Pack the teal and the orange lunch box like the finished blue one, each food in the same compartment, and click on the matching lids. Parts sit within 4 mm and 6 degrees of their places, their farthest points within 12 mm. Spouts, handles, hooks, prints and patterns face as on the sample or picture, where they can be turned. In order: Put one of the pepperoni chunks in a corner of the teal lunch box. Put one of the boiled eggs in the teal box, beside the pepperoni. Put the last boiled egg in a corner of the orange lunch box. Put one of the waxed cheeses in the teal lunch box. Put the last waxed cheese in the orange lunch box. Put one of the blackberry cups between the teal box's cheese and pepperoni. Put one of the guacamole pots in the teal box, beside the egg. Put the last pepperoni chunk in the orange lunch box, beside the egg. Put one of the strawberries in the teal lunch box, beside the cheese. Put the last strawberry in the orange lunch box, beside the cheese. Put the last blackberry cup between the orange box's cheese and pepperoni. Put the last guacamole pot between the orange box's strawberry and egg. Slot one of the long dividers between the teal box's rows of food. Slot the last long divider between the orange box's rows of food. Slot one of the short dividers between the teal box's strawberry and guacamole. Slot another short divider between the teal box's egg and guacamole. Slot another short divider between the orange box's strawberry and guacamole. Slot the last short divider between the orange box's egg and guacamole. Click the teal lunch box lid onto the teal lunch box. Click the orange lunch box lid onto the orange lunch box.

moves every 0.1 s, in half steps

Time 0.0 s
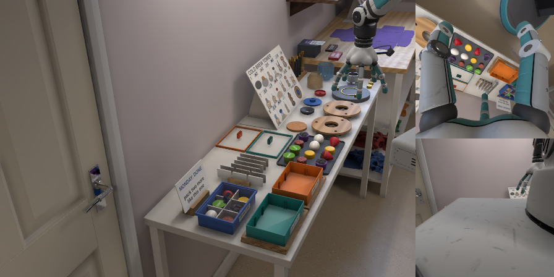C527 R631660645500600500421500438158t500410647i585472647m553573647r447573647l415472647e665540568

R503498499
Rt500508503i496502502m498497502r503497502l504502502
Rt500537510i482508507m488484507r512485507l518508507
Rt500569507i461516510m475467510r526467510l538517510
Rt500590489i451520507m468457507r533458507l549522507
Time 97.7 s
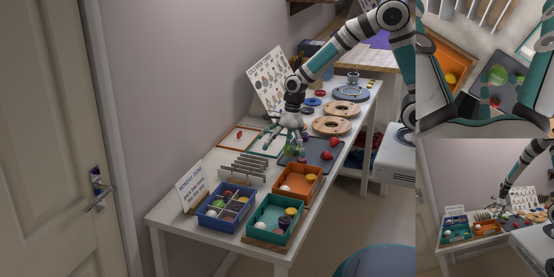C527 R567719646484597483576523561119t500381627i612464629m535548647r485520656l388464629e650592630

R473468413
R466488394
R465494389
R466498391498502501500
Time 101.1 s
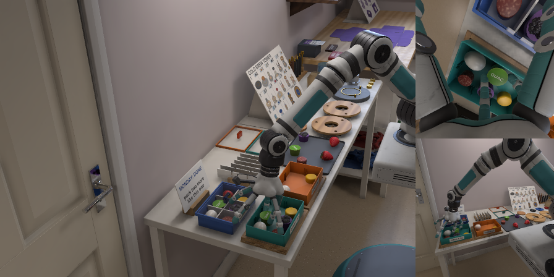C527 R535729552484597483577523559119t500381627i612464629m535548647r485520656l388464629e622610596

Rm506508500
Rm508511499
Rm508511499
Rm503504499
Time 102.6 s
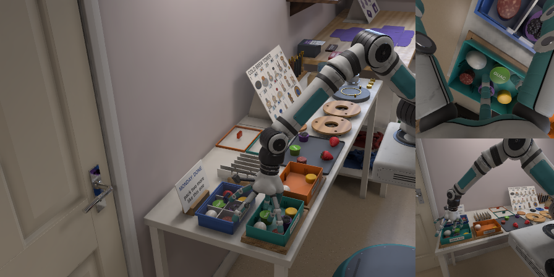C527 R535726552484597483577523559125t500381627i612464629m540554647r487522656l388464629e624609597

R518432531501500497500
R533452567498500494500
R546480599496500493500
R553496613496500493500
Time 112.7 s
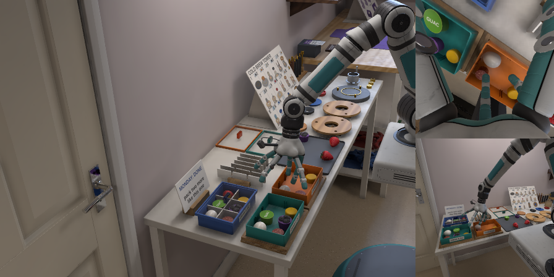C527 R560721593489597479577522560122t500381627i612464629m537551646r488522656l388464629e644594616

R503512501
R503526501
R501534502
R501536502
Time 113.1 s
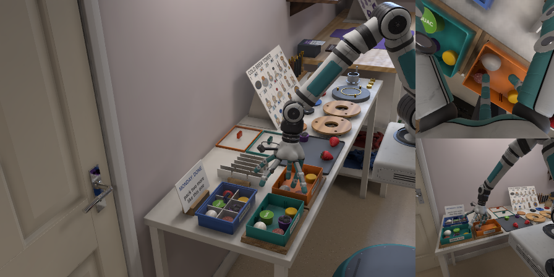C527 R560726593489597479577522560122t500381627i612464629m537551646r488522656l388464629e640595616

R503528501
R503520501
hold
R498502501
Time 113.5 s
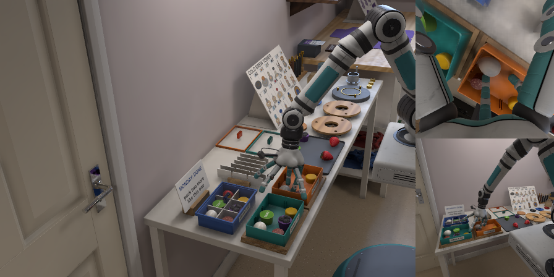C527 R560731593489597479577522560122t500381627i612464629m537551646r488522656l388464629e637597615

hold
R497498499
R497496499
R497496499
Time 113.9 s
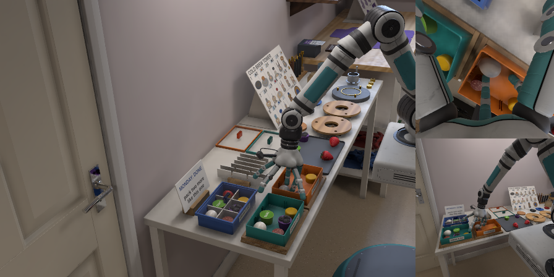C527 R559731593489597479577522560122t500381627i612464629m537551646r487522656l388464629e636597615

R500498500
hold
R506498501
R506496501
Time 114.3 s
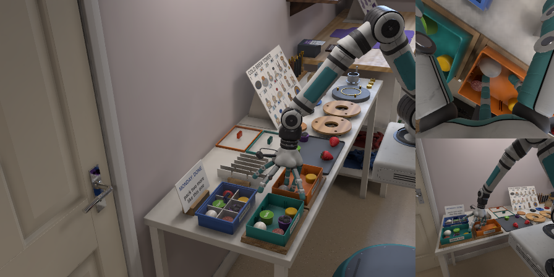C527 R558731593489597479577522560122t500381627i612464629m537551646r488522656l388464629e636597615

R504484500
R503468501
R503444501
R503426501
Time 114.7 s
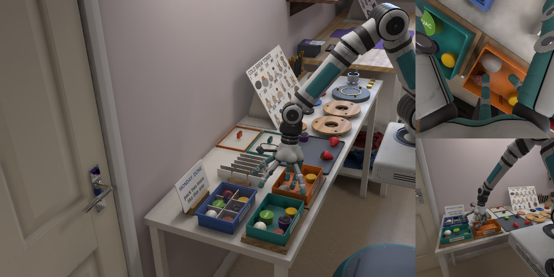C527 R559724593489597479577522560122t500381627i612464629m537551646r488522656l388464629e641595616

R503436501
R503458501
R501478502
R501488502
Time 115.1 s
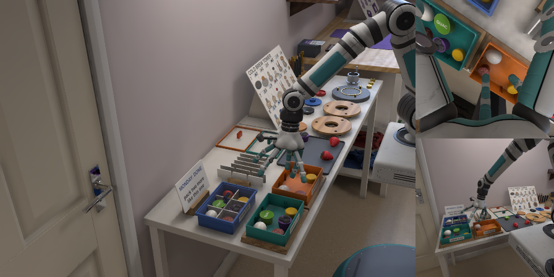C527 R559714593489597479577522560122t500381627i612463629m537551646r488522656l388464629e647592616

hold
hold
hold
R510498512498502501500
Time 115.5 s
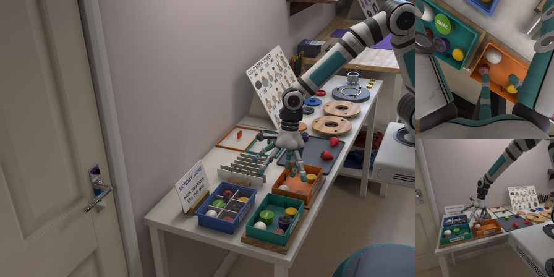C527 R559714593489597479577522559122t500381627i612463629m537551646r488522656l388464629e647592616

R520498528497508499500
R535500551496518498500
R549502573496526498500
R559504588495534496500
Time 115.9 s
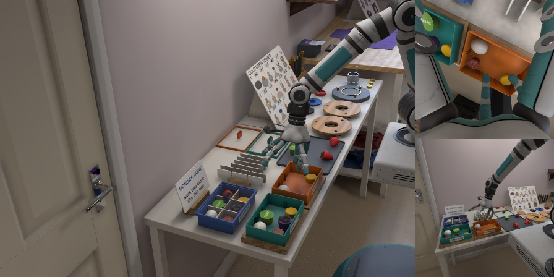C527 R567714606487596477586523546122t500381627i612464629m537551646r488522656l388464629e654590620

R562504593492538495500
R565504594491540494500
R566502596491542494500
R564504597491542494500
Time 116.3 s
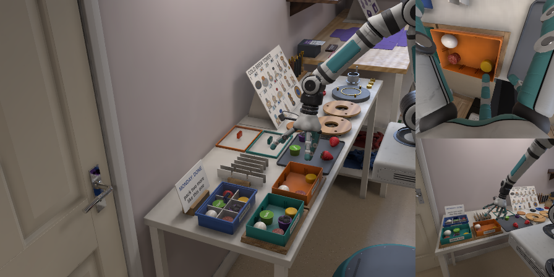C527 R581715627483595475597521515122t500381627i612464629m537551646r488522656l388464629e664588623

R564504597490542492500
R563504595492540491500
R563506595493538493500
R556514588493534493500
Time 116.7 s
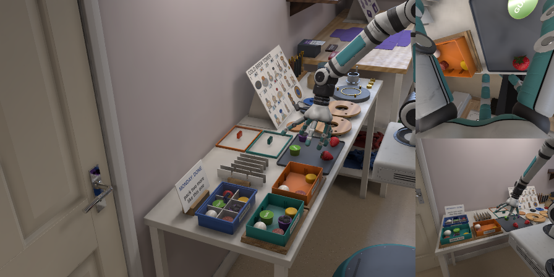C527 R594716648480594473597516484122t500381627i612464629m537551646r488522656l388464629e669587625

R550522575493528493500
R530528547495518496500
R513526520499508498500
R503516505
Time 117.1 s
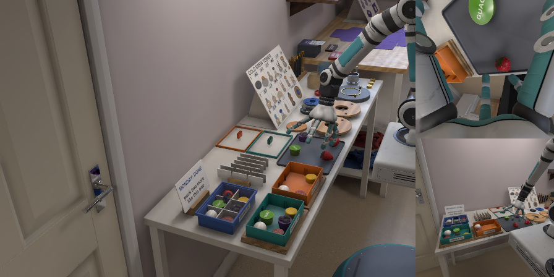C527 R600722656479594472595513472122t500381627i612464629m537551646r488522656l388464629e666588630

R503506501
R502502499
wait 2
R501498502
hold
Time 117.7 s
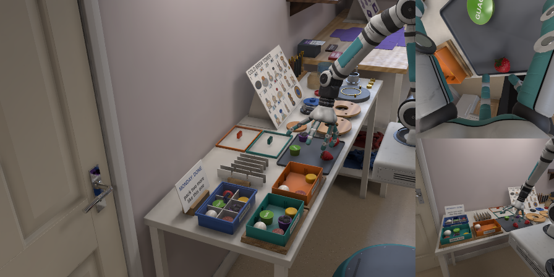C527 R600723656479594473595513472122t500381627i612464629m537551646r488522656l388464629e665588630

hold
R501512502
R502526503
R502536503500498500500
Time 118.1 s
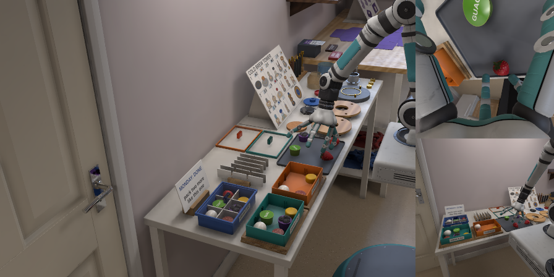C527 R600727657479594473595513472122t500381627i612464629m537551646r488522656l388464629e663589632

R501538502
R503532501
R503522501
R503510501
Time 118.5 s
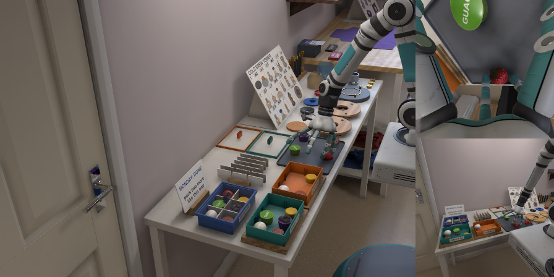C527 R600733657479594473595513473122t500381627i612464629m537551646r488522656l388464629e658591637

hold
hold
Rm494492500
hold
hold
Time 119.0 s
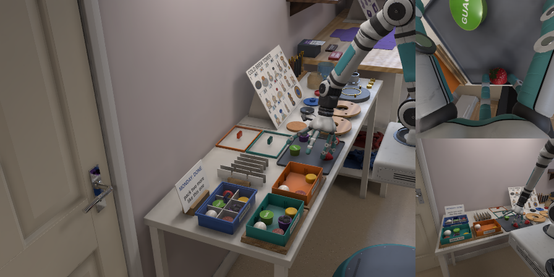C527 R600733657479594473595513473118t500381627i612464629m534546646r487522656l388464629e658591637

Rm496494500
Rm495493500
Rm494492500
Rm493493500
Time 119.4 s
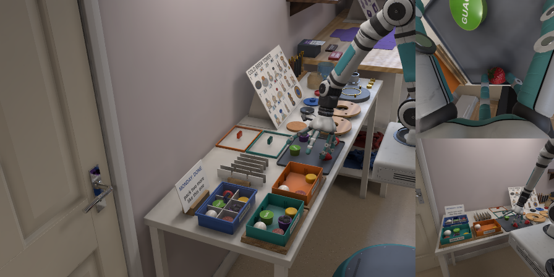C527 R600733657479594473595513473114t500381627i612464629m532541647r485521656l388464629e658591637

Rm493496499
Rm494499499
hold
hold
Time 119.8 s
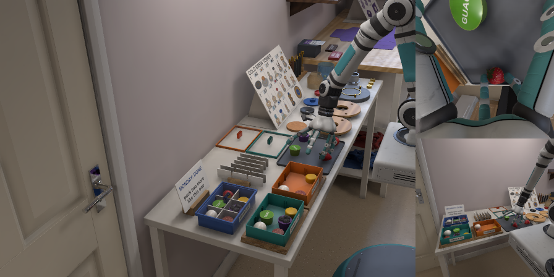C527 R600733657479594473595513473114t500381627i612464629m529541647r484520656l388464629e658591637

R500482500
R500462500500498500500
R499442498500482500500
R498430494500466500500
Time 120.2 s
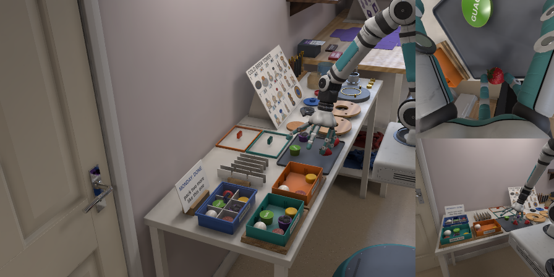C527 R600726657481594472597513478114t500381627i612464629m529541647r484520656l388464629e662589633

R488442481500450500500
R477462467500436500500
R471482459500430500500
R469494456499430498500
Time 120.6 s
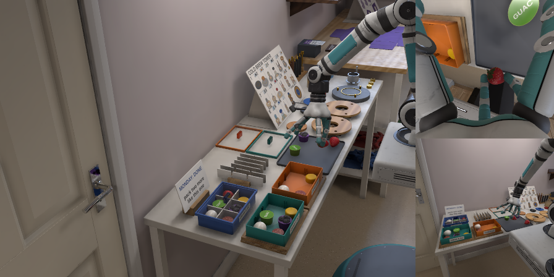C527 R596717650495594467596513524114t500381627i612463629m529541647r484520656l388464629e662589630

R469500456499432498500
R472500456498432501500
R473498458498432501500
R473498458500432500500
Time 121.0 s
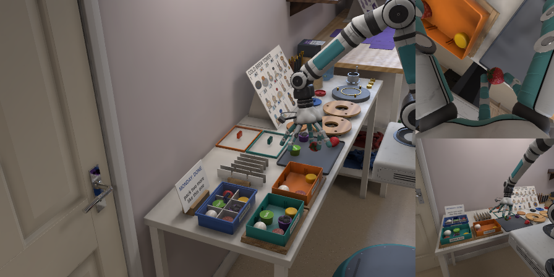C527 R589717640514594469571513570114t500381627i612464629m529541647r484520656l388464629e652591630

R473498458500432500500
R473498458498432501500
R476498458498434501500
R476498458498434501500
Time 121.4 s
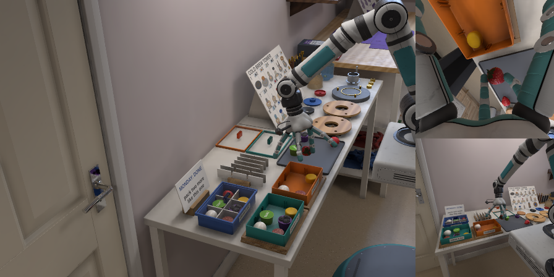C527 R583717631528594480526513596114t500381627i612463629m529541647r484520656l388464629e644594627

R476498458500432500500
R477500460500432500500
R477498460498432501500
R479498459500432500500
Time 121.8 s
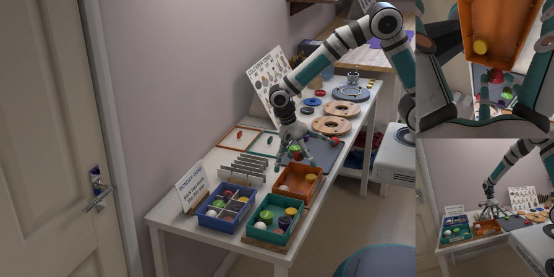C527 R578717622534594497473513595114t500381627i612463629m529541647r484520656l388464629e638596621

R479498459500434500500
R479498459500434500500
R477498460500432500500
R479498459500432500500
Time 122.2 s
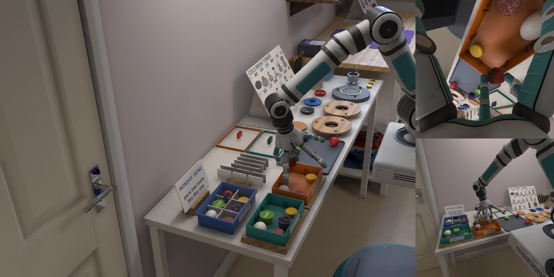C527 R572717613531594515429513569114t500381627i612463629m529541647r484520656l388464629e635598615

R479498459498432501500
R479498459498432501500
R477498460500432500500
R477498460501432502500
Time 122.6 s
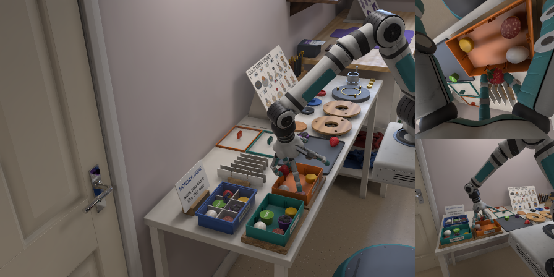C527 R566717604520594528404514523114t500381627i612463629m529541647r484520656l388464629e634599608

R478498457499432503500
R479498456500432500500
R477498456500432500500
R474498455498430501500
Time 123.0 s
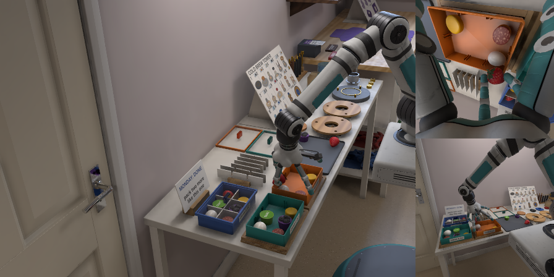C527 R560717595503594534405514471114t500381627i612463629m529541647r484520656l388464629e636599604

R475498454498430501500
R475498454500432500500
R473504453500436500500
R475512457499444503500
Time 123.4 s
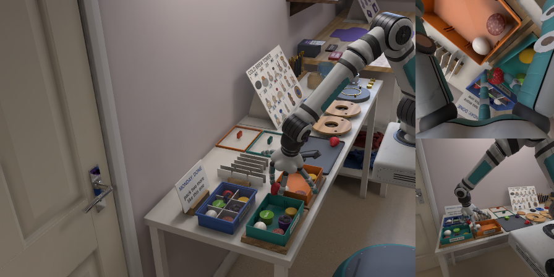C527 R553718584486594531433514427114t500381627i612463629m529541647r484520656l388464629e637599601

R486522474499468503500
R497528492500490500500
R500520500
R501506502
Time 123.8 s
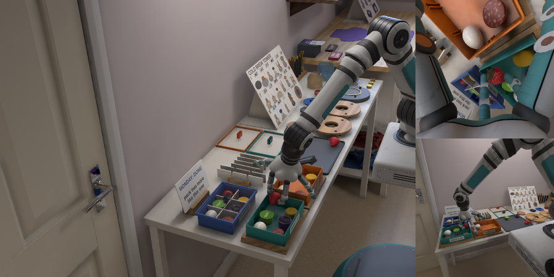C527 R551723580481594529444514418114t500381627i612464629m529541647r484520656l388464629e635601599

R503500501
hold
hold
hold
R502510503498496501500
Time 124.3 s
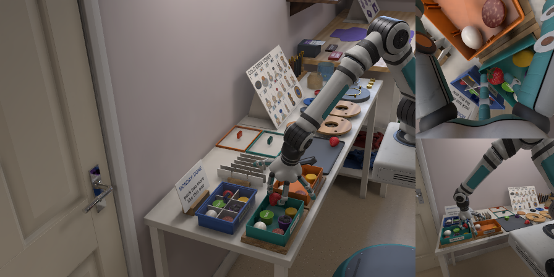C527 R551723580481594529444514418114t500381627i612464629m529541647r484520656l388464629e635601598

R502522503497494499500
R503526501
R503526501
R502522503
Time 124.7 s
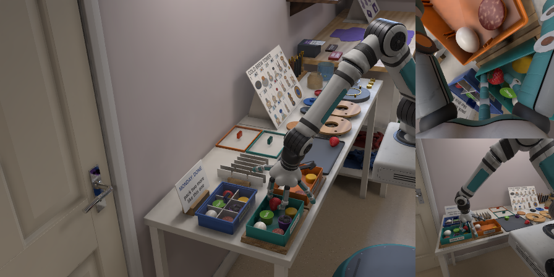C527 R551729580480594527446513417114t500381627i612464629m529541647r484520656l388464629e632603598

R502514503
R501504502
hold
hold
R503498501
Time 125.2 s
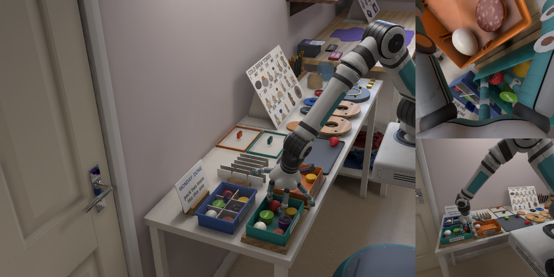C527 R551731581480594527446513417114t500381627i612464629m529541647r484520656l388464629e631603597

Rm508510500
Rm508511500
Rm508511500
Rm506508499
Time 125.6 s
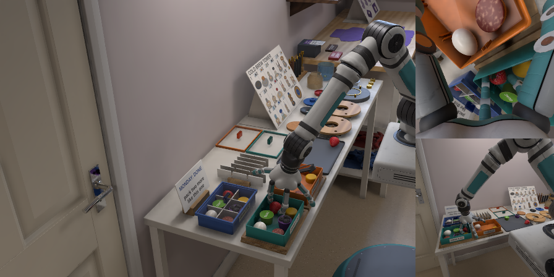C527 R551731581480594527446513417121t500381627i612464629m536551647r487522656l388464629e631603597

Rm501502500
Rm499499500
hold
Rm499498500
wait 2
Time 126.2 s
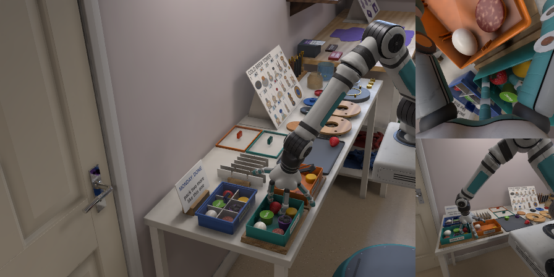C527 R551731581480594527446513417122t500381627i612464629m537552647r487522656l388464629e631603597

R501488502
R501476502
R503456501
R506440498
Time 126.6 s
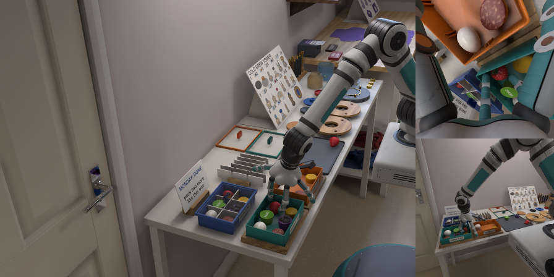C527 R551726581480594527446513417122t500381627i612464629m537552647r487522656l388464629e634601599

R518436491
R531442482
R531460482
R523480488
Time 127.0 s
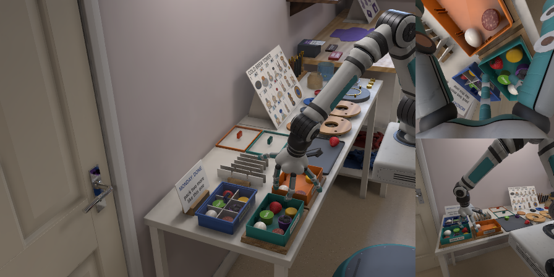C527 R556714578480594527446513417122t500381627i612464629m537552647r487522656l388464629e642597601

R513494491
R508498497
hold
hold
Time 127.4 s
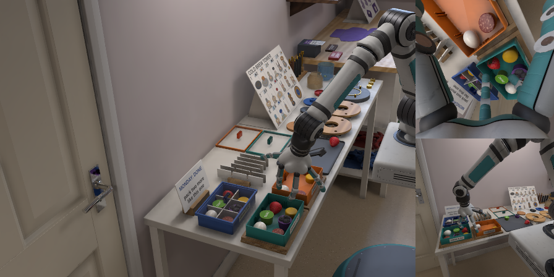C527 R558714576480594527446513417122t500381627i612464629m537552647r487522656l388464629e643596601

hold
R510498515
R520498532
R535498558
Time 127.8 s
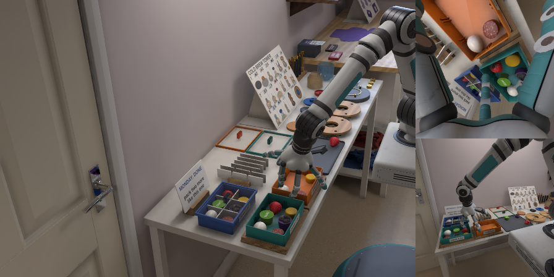C527 R560714581480594527446513417122t500381627i612464629m537552647r487522656l388464629e645595602

R548500583501498497500
R556500599
R558500603501500497500
R561500603500500496500
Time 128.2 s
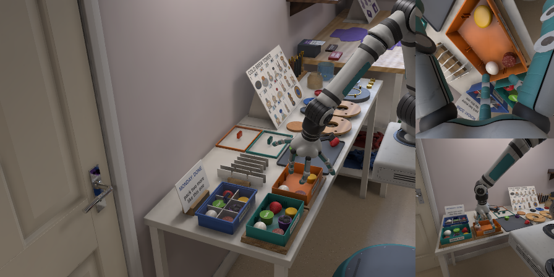C527 R573714603482595527448514416122t500381627i612464629m537552647r487522656l388464629e656590612

R561500603
R561500606500500496500
R561500606500500496500
R559500604501500497500
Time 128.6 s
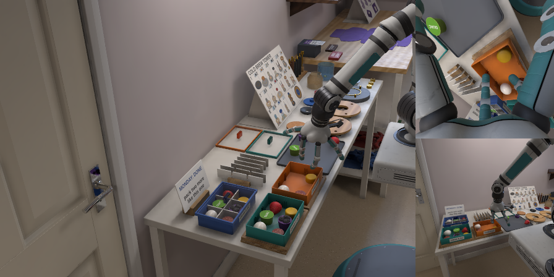C527 R586715626484596525448514415122t500381627i612463629m537552647r487522656l388464629e670587619

R559500604501500497500
R561500606500500496500
R561502606501498494500
R556500602501500494500
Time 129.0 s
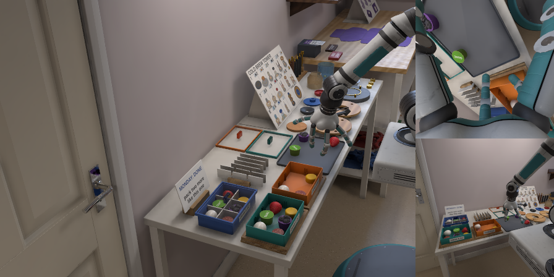C527 R599715649487596524450515415122t500381627i612463629m537552647r487522656l388464629e681587619

R535498570
R514498529
R502498506502500499500
R498498501
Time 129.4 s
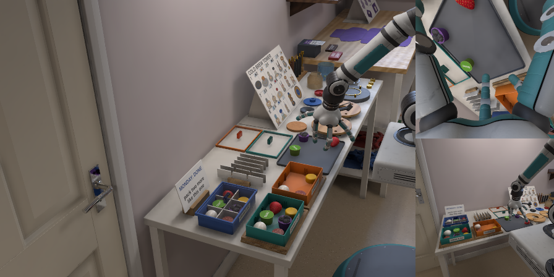C527 R602715656488596524450515415122t500381627i612464629m537552647r488522656l388464629e683587618

hold
hold
hold
R500500500
hold
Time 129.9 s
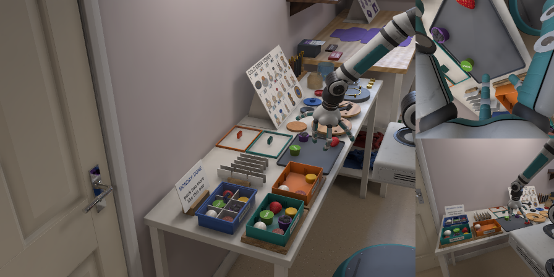C527 R602715655488596525450516415122t500381627i612464629m537552647r488522656l388464629e682587619

hold
hold
R505502518
R510506538
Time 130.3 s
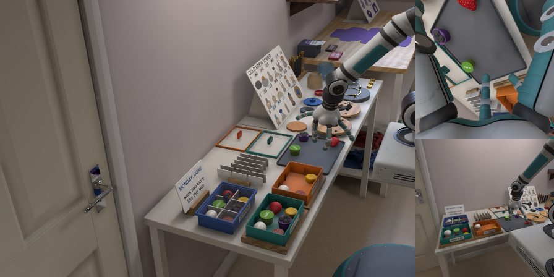C527 R602716658488596524450515415122t500381627i612464629m537552647r488522656l388464629e682587619

R521510567499500498500
R535514592498498497500
R549518604
R562520605501500497500
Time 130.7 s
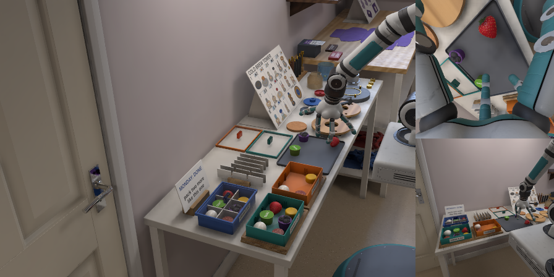C527 R611719678489597523451515414122t500381627i612463629m537552647r488522656l388464629e677587621

R570518595500500496500
R568516580
R552512555
R533508529
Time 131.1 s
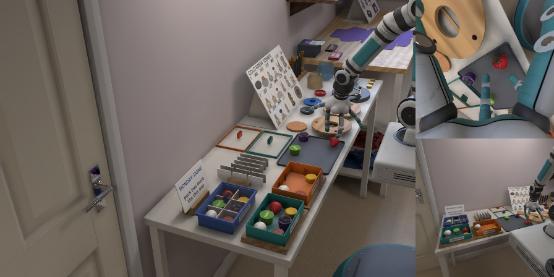C527 R623723693491597522451515414122t500381627i612463629m537552647r488522656l388464629e673587625

R517502513
R508500505
R504500502502500499500
hold
